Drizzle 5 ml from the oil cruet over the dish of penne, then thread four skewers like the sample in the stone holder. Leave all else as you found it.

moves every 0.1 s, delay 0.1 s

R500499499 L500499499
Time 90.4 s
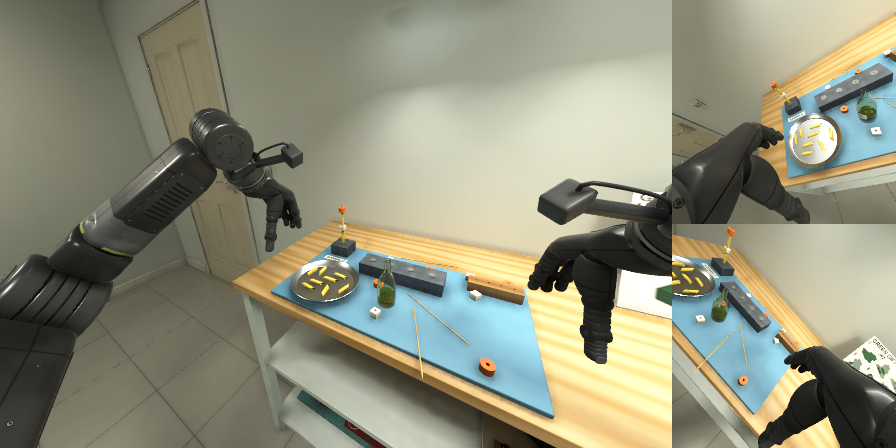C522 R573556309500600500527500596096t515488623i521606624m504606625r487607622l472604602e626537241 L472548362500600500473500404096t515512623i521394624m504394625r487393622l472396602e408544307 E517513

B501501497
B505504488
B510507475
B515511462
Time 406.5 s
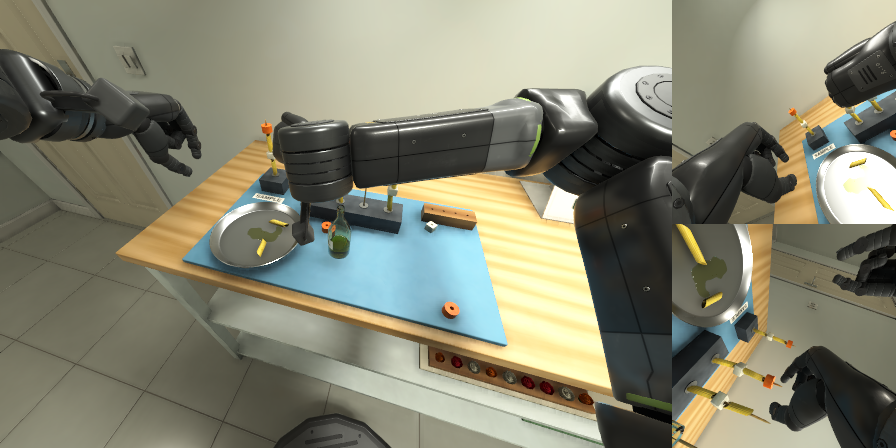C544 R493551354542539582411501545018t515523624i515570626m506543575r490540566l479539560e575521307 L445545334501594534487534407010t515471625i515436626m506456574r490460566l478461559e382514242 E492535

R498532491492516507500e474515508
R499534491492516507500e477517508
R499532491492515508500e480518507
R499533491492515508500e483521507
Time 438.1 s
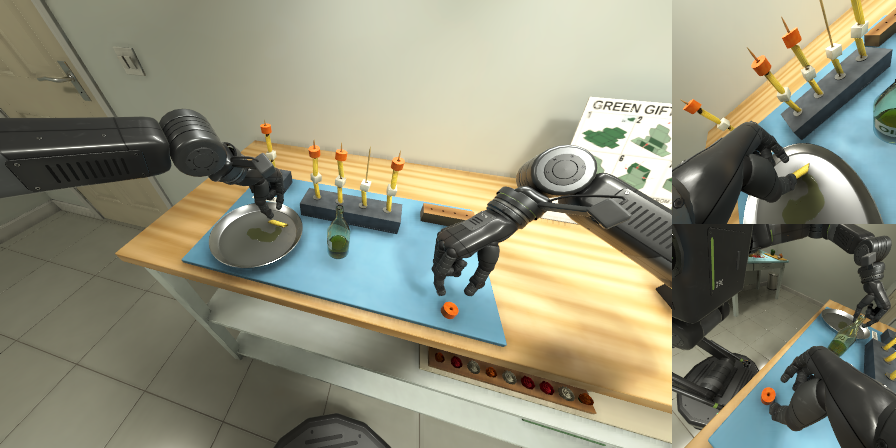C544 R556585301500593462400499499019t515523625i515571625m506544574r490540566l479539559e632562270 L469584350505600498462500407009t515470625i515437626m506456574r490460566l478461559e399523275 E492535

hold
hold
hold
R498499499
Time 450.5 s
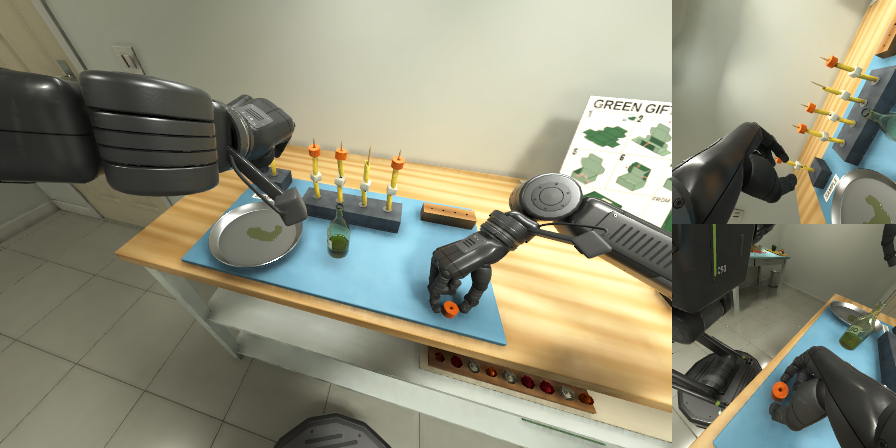C544 R556594298501593462400500499020t515523625i515571625m506544574r490540566l479539559e634561266 L475546337475578557451540422009t515471624i515436625m506456574r491460566l479461559e402504264 E492535

L469489494493487488500e482503484
L468489494493487488500e483504484
L468490494493487488500e483505484
L470490494494488488500e484506484
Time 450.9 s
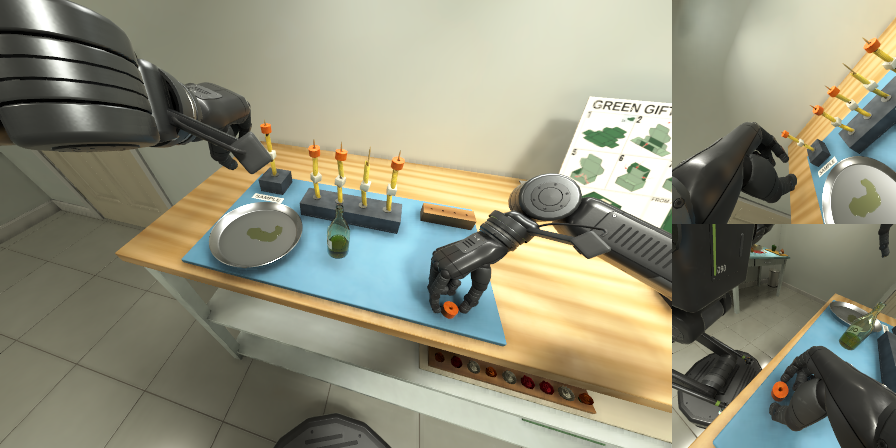C544 R556594298501593462400500499020t515523625i515571625m506544574r490540566l479539559e634562266 L462542335480588544475538411009t515471624i515436625m506456574r491460566l479461559e395506258 E492535

L472490494494489489500e486506485
L476491495495491491500e489505488
L482493496497494494500
L490496498498497497500
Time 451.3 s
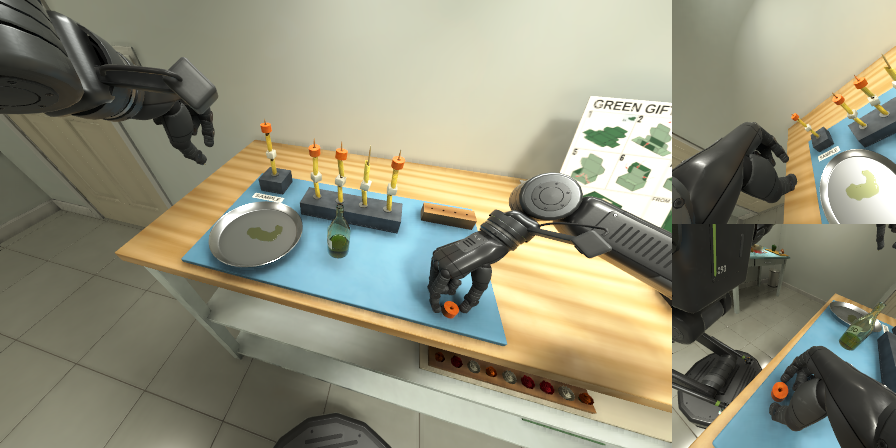C544 R556594298501593463400500499020t515523625i515571625m506544574r490540566l479539559e634562266 L452539333488593534493534406009t515471624i515436625m506456574r491460566l479461559e389509251 E492535

hold
L500499499
hold
hold
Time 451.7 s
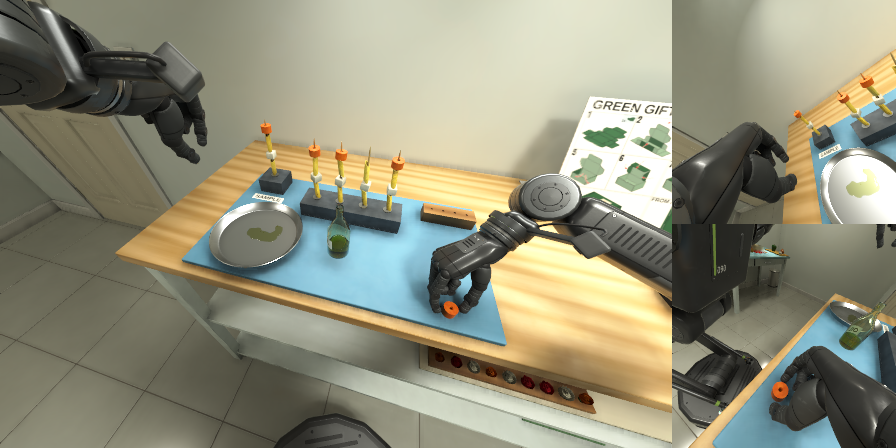C544 R556594298501593462400500499019t515523625i515571625m506544574r490540566l479539559e634561266 L451539332489594533495533406009t515471624i515436625m506456574r491460566l479461559e388509250 E492535

hold
Rt500502500i500499500
Rt500506500i500495500
hold
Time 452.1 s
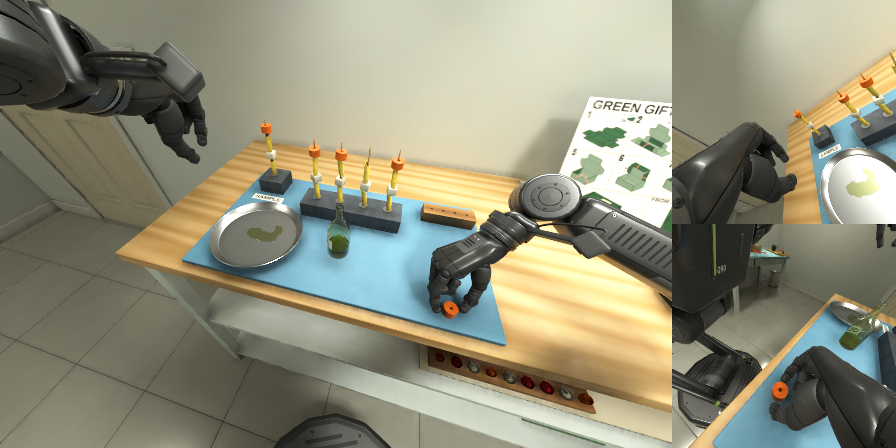C544 R556594298501593462400500499018t515524625i515571625m506544574r490540566l479539559e634562266 L451538332489594533495533406009t515471624i515436625m506456574r491460566l479461559e388509250 E492535

Rt500505500i500495500
Rt500505500i500495500
Rt500505500i500494500
Rt500503499i500497499
